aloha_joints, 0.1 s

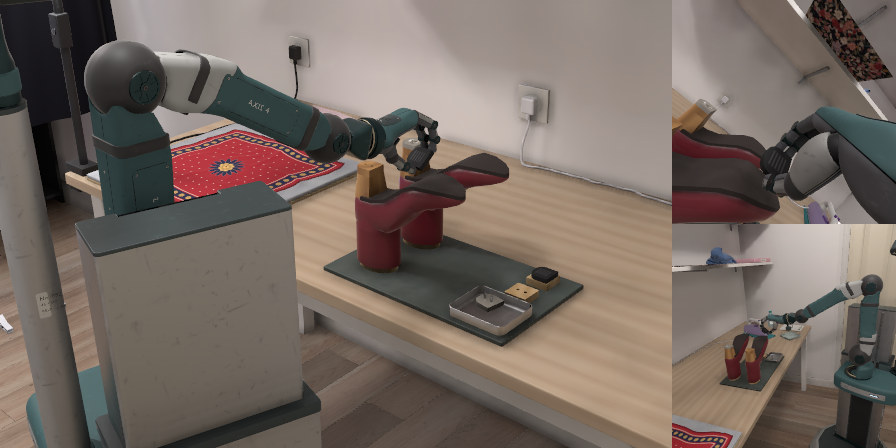R joints 76 -8 131 -18 0, 199 -506 278, 14 -60 -79, 19 -77 61, 33, tips 15 22 124, 21 70 125, 4 71 125. Torso joints 490. Base. Camera -1047 278 852, 81 -40 -43, -46 -89 -4
[1.332, -0.139, 2.285, -0.312, -0.002, 0.35, 0.015, 0.022, 0.124, 0.021, 0.070, 0.125, 0.004, 0.071, 0.125, 0.490, 0.000, 0.000, 0.000]

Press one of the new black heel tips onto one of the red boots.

[1.332, -0.139, 2.285, -0.311, -0.002, 0.20, 0.017, 0.043, 0.119, 0.020, 0.055, 0.121, 0.004, 0.063, 0.123, 0.490, 0.051, 0.000, 0.001]
